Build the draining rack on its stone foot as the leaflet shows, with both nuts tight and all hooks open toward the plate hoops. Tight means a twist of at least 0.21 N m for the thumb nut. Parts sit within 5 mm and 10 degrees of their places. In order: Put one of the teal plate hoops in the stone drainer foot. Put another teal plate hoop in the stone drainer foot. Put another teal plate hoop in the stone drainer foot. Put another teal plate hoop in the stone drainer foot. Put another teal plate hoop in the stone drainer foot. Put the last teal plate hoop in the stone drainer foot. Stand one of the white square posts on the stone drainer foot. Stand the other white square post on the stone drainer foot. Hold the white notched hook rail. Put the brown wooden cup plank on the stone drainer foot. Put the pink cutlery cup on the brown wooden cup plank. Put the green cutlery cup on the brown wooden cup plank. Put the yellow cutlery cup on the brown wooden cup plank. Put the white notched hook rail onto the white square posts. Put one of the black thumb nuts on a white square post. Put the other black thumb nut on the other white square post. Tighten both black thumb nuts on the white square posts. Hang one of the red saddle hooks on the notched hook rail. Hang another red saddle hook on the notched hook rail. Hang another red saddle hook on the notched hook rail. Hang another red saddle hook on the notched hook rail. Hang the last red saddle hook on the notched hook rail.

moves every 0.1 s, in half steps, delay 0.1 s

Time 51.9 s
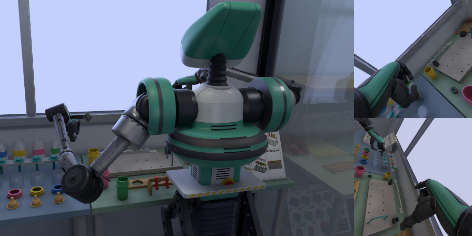C518 R509596624475597507407474526072t515488623i515605624m506544575r490540567l479538562e624574598 L406628573500595531499531405006t518468606i518437608m507457574r490460566l479461560e441623467

Rl500500498
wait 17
R505506503499498498500t500505502i500489502
R511512507499496498500t500510501i500484500
R519524513499492498500t500511501i500485496
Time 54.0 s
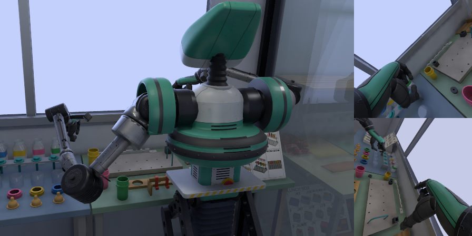C518 R509596624475597507407474525069t515489623i515602624m506544575r491540566l479538560e624574598 L406628573500595531499531405006t518468606i518437608m507457574r490460566l479461560e441623467

R528534520499488496500t500511500i500488489
R533542523500484494500t500510495i501488484
R535546524500482494500t500511488i501489488
R537548524498482491500t500511483i501490494
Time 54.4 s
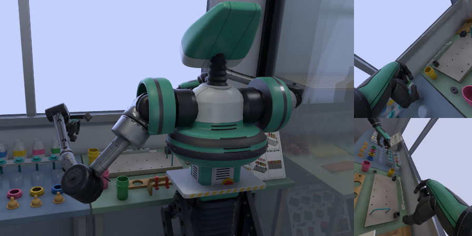C518 R514603628478597504404478518043t515504624i515580614m506544575r491540566l479538560e626577597 L406628573500595531499531405006t518468606i518437608m507457574r490460566l479461560e441623467

R536548526498482491500t500510487i501491499
R536546526500484494500t501512493i501495499e503508497
R536546526500484494500t502511498i501495500
R536546526500482492500t502511499i501496500
